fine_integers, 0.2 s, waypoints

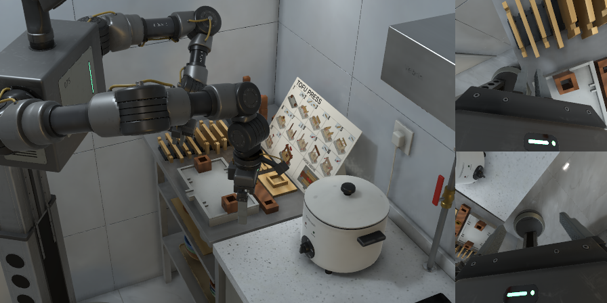R 616 -177 373, 0 0 -100, 0 -100 0, 110. L 273 415 128, -18 31 -94, 98 1 -18, 16. Base. Camera 791 -1318 1316, -16 81 -56, 98 19 0
61642,-17721,37306,-31407,2,3,11000,27339,41470,12774,-19946,-19499,-1275,1589,0,0,0

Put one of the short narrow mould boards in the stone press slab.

61642,-17726,37304,-31412,2,3,11000,26452,46836,11121,-16430,-21752,-2147,1589,2,0,2
